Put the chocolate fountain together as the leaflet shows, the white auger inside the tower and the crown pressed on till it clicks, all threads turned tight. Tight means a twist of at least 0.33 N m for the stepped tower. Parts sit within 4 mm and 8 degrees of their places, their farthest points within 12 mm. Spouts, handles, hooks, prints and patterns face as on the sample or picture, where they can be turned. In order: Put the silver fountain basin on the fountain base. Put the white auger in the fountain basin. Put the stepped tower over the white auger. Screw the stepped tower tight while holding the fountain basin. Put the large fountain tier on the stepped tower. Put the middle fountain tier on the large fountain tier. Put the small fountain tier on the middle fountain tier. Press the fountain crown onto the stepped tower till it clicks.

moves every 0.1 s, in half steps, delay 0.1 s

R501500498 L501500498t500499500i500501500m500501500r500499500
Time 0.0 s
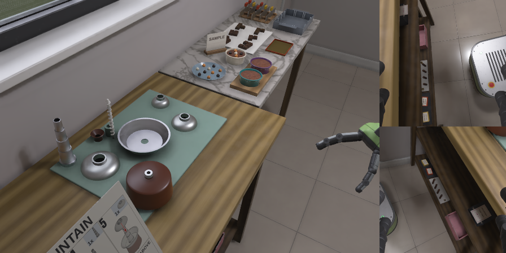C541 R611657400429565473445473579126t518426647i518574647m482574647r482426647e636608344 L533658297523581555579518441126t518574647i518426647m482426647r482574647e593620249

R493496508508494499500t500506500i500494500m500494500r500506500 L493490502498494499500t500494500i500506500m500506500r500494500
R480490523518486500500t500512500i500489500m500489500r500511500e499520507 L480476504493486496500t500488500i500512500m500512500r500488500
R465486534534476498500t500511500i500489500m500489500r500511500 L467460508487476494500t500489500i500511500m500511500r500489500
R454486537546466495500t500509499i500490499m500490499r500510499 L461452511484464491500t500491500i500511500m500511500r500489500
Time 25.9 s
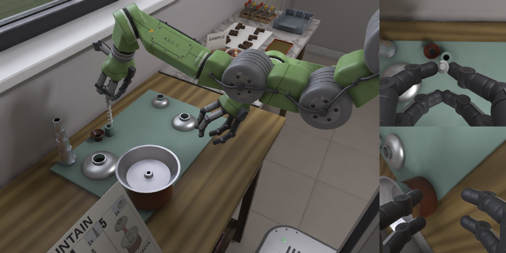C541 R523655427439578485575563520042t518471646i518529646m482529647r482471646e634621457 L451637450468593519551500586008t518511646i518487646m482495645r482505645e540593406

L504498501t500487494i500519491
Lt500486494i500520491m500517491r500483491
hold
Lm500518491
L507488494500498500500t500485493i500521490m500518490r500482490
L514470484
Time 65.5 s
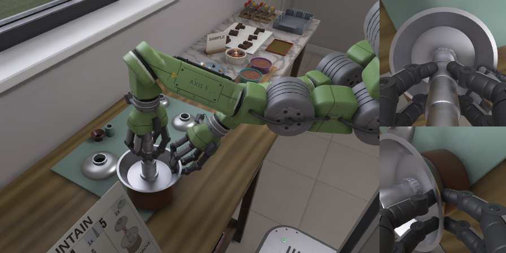C541 R501664402438577484575564519000t518490646i518505645m482504645r482489645e611612443 L483647397499600500590501544008t520511645i518487646m482493644r482507644e558599385

L505506503499614498500i500525487m500517491r500484492
L505506503500616500500r500485492
L505506503499616498500t498484493m501517492r501486493
L505504503499614498500m501516492r501486493
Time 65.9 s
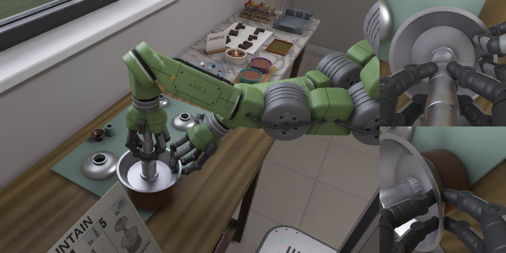C541 R501664402438577484575564519000t518490645i518505645m482504645r482489645e611612443 L483647397499600500593501464008t520511645i518487646m482493644r482507644e557602385

L505506503499614498500i501525488m501516492
L506506500500614500500i501524488r501487494
L507504502499614498500t498485493i501524488m501515493r501488494
L507504502499614498500i501523488m501514493r501488494
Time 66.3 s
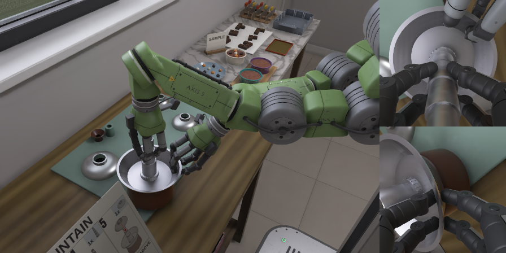C541 R501664402438577484575564519000t518490645i518505645m482504645r482489645e611612443 L483647397500600500539500408009t520511646i518487646m482493644r482507644e556605385

L506506500499616498500i501523489m501514494r501488495e500508500
R502508501 L506506500500616500500t498485493i501523489m501513494r501489495
L506506500500614500500i501523489m501513494r501489495e500506500
L506506500500614500500
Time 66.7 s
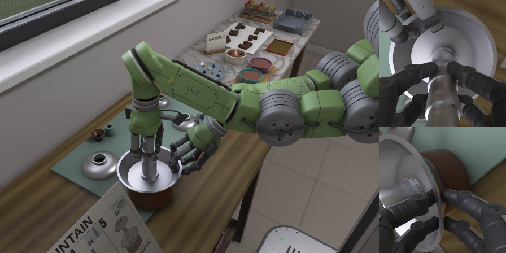C541 R501664402438577484575564519000t518490646i518505645m482504645r482489645e611612443 L483647398500600500459500409009t520511646i518487646m482493644r482508644e556607386

L506504498499614498500i501522489m501513494r501489495e500502500
Re498506499 L506504498498614499500i501522489m501513494r501489495e502496499
L504504499500614500500i501522489m501513494r501489495
L506504498500614500500t498486493i501523488m501513494r501489495e500506500
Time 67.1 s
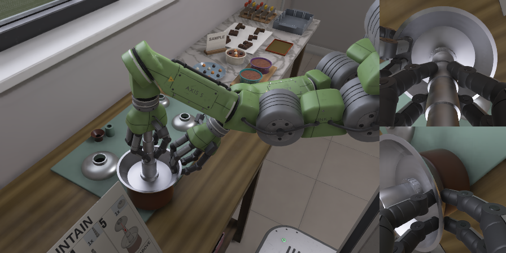C541 R501664402438577484575564519000t518490646i518505645m482504645r482489645e611612443 L483647398500600500406500467009t520512646i518487646m482493644r482508644e556607386

Rt501513494i499486493m499487494 L505504497500614500500i502523488m502513494r502489495e500504500
L503504497500614500500t498485493i502523489m502513494r502489495
L503504497500614500500i502524487m502514493r502487494
L503504497500614500500t498484493i502525487m502515493r502487494
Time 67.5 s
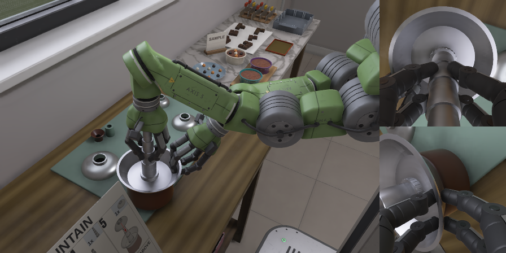C541 R501664402438577484575564519000t518490646i518505645m482504645r482489645e610612443 L483647398500600500411500545009t520512646i518487645m482493644r482508644e556608386

L501504498500614500500i502524487m502515493r502487494
L502504499500608500500i502524487m502514493r502487494
L502502499500570500500t498484492i502524487m502514493r502487494
Li502524487m502514493r502487494
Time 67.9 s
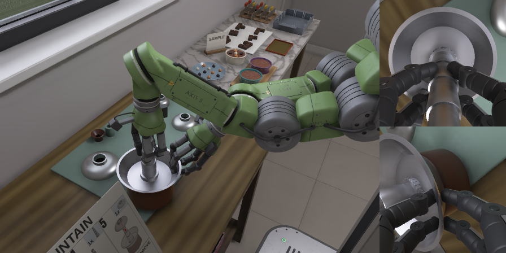C541 R501664402438577484575564519000t518490646i518505645m482504645r482489645e610612443 L483647397499600500461499592009t520512646i518487645m482493644r482508644e555611386

L502502499499504498500i502524487m502514493r502487494
Li502525487m502514493r502487494
Lt497483492i502525487m502515493r502487494
Lt498487495i502519491m502511495r502490496
L502502501500496500500t499496499i501507498m501504499r501496499
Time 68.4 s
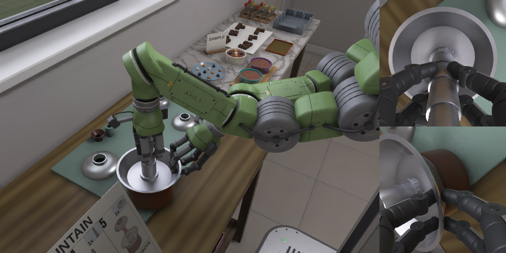C541 R501664402438577484575564519000t518490646i518505645m482504645r482489645e610612443 L483647397500600500463500593009t520512646i518487645m482493644r482508644e555611386

L502502501500494500500t500501500i500499500m500499500r500501500
L502500501500494500500i500499500m500499500r500501500
L502498499500492500500t500501499i500499499m500499499r500502499
L502494499500484500500t500502500i500498500m500498500r500502500
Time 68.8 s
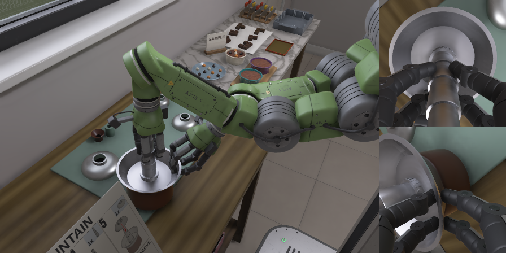C541 R501664402438577484575564519000t518490646i518505645m482504645r482489645e610612443 L483647397500600500460500592013t520514646i518485646m482490645r482509644e555611386

L502492499500470500500t499506500i500495500m500492500r500508501
L502492499500438500500t499512500i500487500m500483501r500517502
L502496501500408500500t498513500i500489501r500519502
L502498501500392500500t499506500i500494500m500491501r500512501
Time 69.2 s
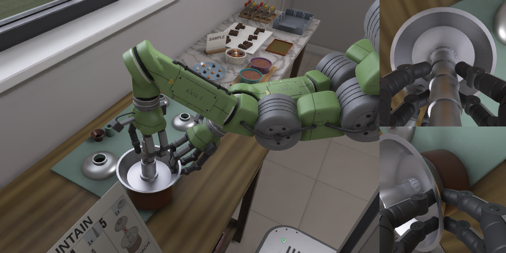C541 R501664402438577484575564519000t518490646i518505645m482504645r482489645e610612443 L483646397500600500427500568035t519526646i518475646m482477645r482523646e556608386

L502498501500388500500i500499500m500497501r500503500
L502498501500388500500t500498500i500501500r500499500
L502500501500388500500
L502498499500388500500
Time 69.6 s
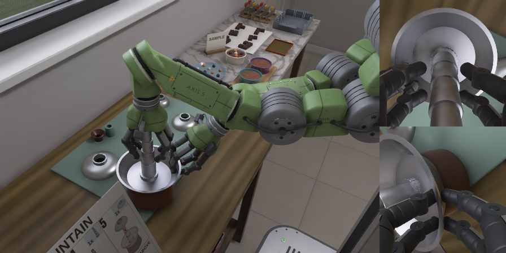C541 R501664402438577484575564519000t518490646i518505645m482504645r482489645e610612443 L483646397500600500400500495036t518526646i518474646m482474646r482527646e557604385

L502498499500388500500
L502498499500388500500
L502500501500388500500
L504498501500388500500
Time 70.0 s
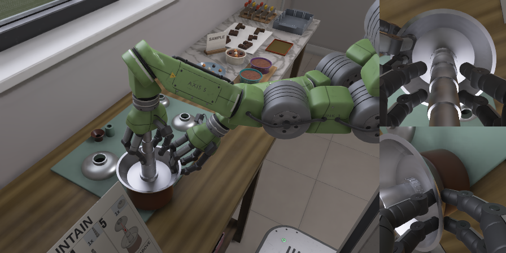C541 R501664402438577484575564519000t518490646i518505645m482504645r482489645e610612443 L483647397500600500434500425036t518526646i518474646m482474646r482526646e558599385

L502498501500388500500
L502498501500388500500
L502500499500388500500
L502498499500388500500
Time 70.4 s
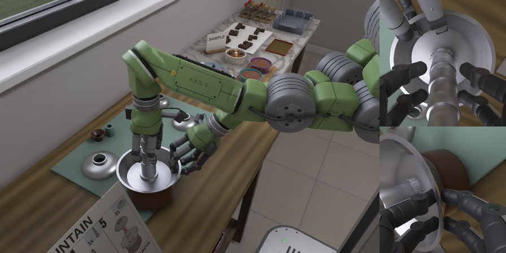C541 R501664402438577484575564519000t518490646i518505645m482504645r482489645e610612443 L483647397500600500508500400036t518526646i518474646m482474646r482526646e559595385

L502498499500388500500
L502498501500388500500e500490500
L504498501500388500500e498502501
L502498501500388500500e498504501
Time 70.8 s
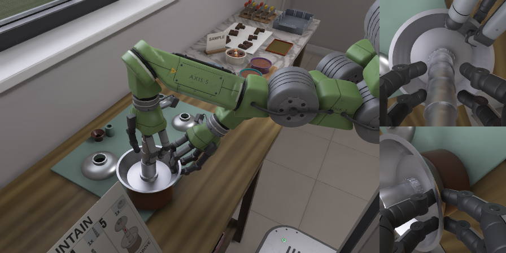C541 R501664402438577484575564519000t518490646i518505645m482504645r482489645e611612443 L483647397500600500577500436036t518526646i518474646m482474646r482526646e559593385

L502498499500388500500e498502501
L502498499500388500500e500500500
L502498501500388500500e500500500
L502498501500388500500e500502500
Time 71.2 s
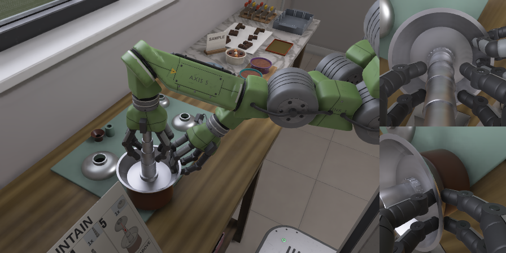C541 R501664402438577484575564519000t518490646i518505645m482504645r482489645e611612443 L483646397500600500599500510036t518526646i518474646m482474646r482526646e559593385

L502500501500396500500e500502500
L502500499498432501500
L502498499498472501500
hold
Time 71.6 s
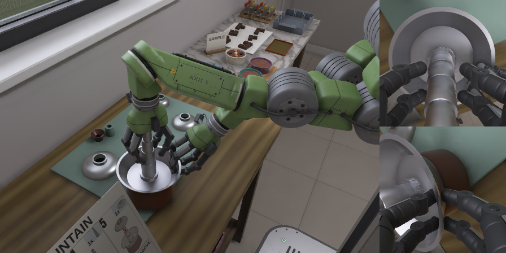C541 R501664402438577484575564519000t518490646i518505645m482504645r482489645e611613443 L483647397500600500582500557036t518526646i518474646m482474646r482526646e559592385

hold
L502498501501506502500t500498500i500502500m500502500r500498500
L502498501501510502500t500492500i500508500m500508500r500493500
L502498501500512500500t500489500i500511500m500512500r500489500
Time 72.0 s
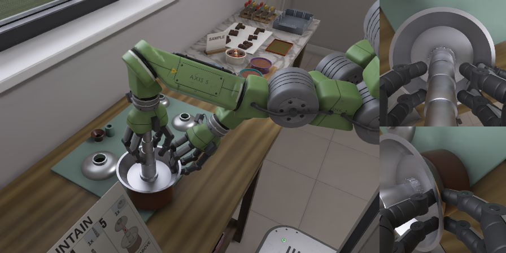C541 R501664402438577484575564519000t518490646i518505645m482504645r482489645e611613443 L483646397499600500584500554031t518523646i518477646m482476646r482524646e559593385

L502500501500512500500t500489500i500511500m500512500r500489500
Rt500514493i500487494m500488495r500519491 L502502499500522500500t500498499i500504499m500504499r500496499
L504506499500536500500t500489495i500518492m500517492r500483493
L504506501500558500500t500479488i500533481m500532481r500469482
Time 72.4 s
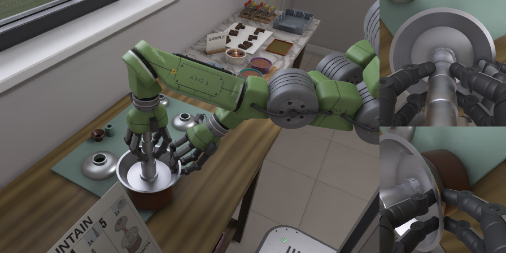C541 R501664402438577484575564519000t518490645i518505645m482505645r482489645e611613443 L483647397500600500591500540012t518514645i518485646m482487645r482513645e559594385

L504504501500578500500t500471483i500541472m500539473r500462474
Re498498499 L504504501499590498500i500541472m500535476r500469479e494522502
L504504501499586498500m500531479
L505504503499556498500i500541473
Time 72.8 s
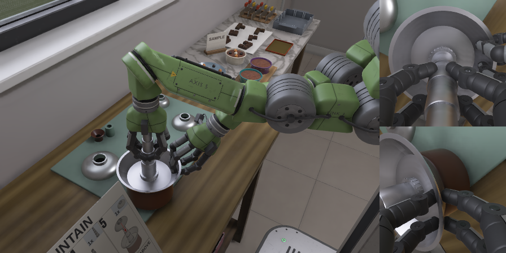C541 R501664402438577484575564519000t518490645i518505645m482504645r482489645e611612443 L483647397500600500599500484008t520510644i518486645m482494643r482506642e558597385

L507504502499524498500
hold
hold
hold
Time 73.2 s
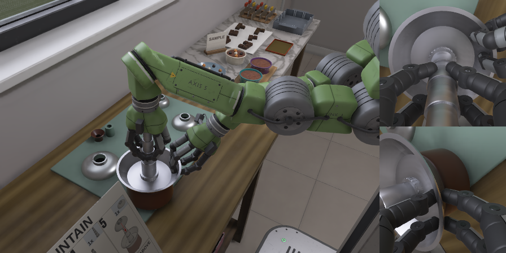C541 R501664402438577484575564519000t518490645i518505645m482504645r482489645e611612443 L483647397500600500596500474008t520510644i518486645m482494643r482506642e558598385

hold
L507504502499540498500t498475484i501541472m501529480
L507504502499580498500
L506504500499600498500
L504504501499594498500
